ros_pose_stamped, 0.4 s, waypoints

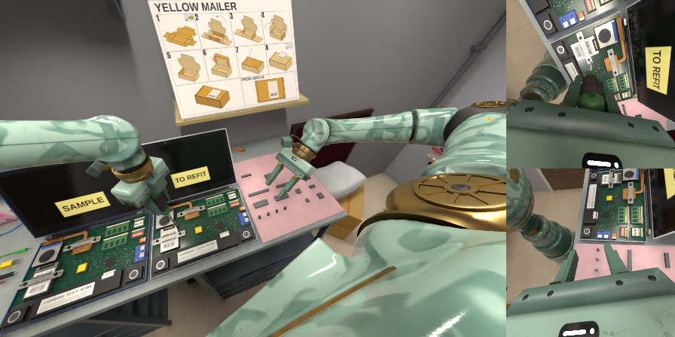R 333 -295 164, 0 71 -71, 100 -1 0, 49. L 454 9 198, -2 0 -100, 65 -76 -1, 33. Base. Head -36 46. Camera 111 -48 587, 56 -41 -72, -59 -81 0
right_pose: {position: {x: 0.3328, y: -0.2951, z: 0.1636}, orientation: {x: -0.656, y: -0.651, z: -0.270, w: 0.270}}
right_gripper: {position: 0.0488}
left_pose: {position: {x: 0.4545, y: 0.0089, z: 0.1980}, orientation: {x: -0.939, y: -0.345, z: 0.008, w: 0.003}}
left_gripper: {position: 0.0332}
base: {forward: 0.0000, left: 0.0000, turn_left: 0.000}
head: {pan: -0.627, tilt: 0.803}

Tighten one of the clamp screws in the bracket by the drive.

right_pose: {position: {x: 0.3329, y: -0.2951, z: 0.1636}, orientation: {x: -0.656, y: -0.651, z: -0.270, w: 0.269}}
left_pose: {position: {x: 0.4494, y: 0.0191, z: 0.1906}, orientation: {x: -0.920, y: -0.392, z: 0.008, w: 0.003}}
left_gripper: {position: 0.0234}
head: {pan: -0.624, tilt: 0.803}
